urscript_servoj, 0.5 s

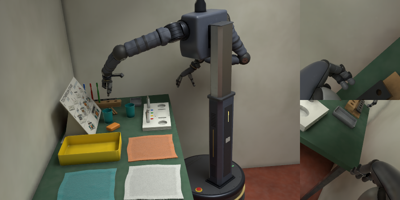R joints -21 29 -40 132 4 -60 4, 249 -59 79, 0 0 -100, 71 70 0, 96, tips 15 -12 123, 21 106 124, 4 106 125, -13 107 122, -28 104 102. L joints 64 59 -100 72 106 -20 -43, 582 398 80, 11 14 -99, -78 63 0, 47, tips 14 -16 124, 24 -77 125, 6 -77 125, -10 -41 66, -21 -39 60. Torso joints 833. Base. Camera -1300 1572 906, 71 -59 -38, -66 -75 -7
servoj([-0.3670, 0.5113, -0.7006, 2.3104, 0.0716, -1.0555, 0.0779]) # right
rq_move(0) # right
set_thumb([0.015, -0.012, 0.123]) # right
set_index([0.021, 0.106, 0.124]) # right
set_middle([0.004, 0.106, 0.125]) # right
set_ring([-0.013, 0.107, 0.122]) # right
set_little([-0.028, 0.104, 0.102]) # right
servoj([1.1237, 1.0281, -1.7376, 1.2590, 1.8438, -0.3423, -0.7491]) # left
rq_move(131) # left
set_thumb([0.014, -0.016, 0.124]) # left
set_index([0.024, -0.077, 0.125]) # left
set_middle([0.006, -0.077, 0.125]) # left
set_ring([-0.010, -0.041, 0.066]) # left
set_little([-0.021, -0.039, 0.060]) # left
set_torso([0.833])
set_base([0.000, 0.000, 0.0000])

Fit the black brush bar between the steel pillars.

servoj([-0.3679, 0.5121, -0.7006, 2.3113, 0.0709, -1.0551, 0.0782]) # right
servoj([1.0454, 0.9607, -1.6239, 1.1028, 1.9720, -0.3971, -0.9430]) # left
set_thumb([0.015, -0.016, 0.124]) # left
set_middle([0.006, -0.078, 0.125]) # left
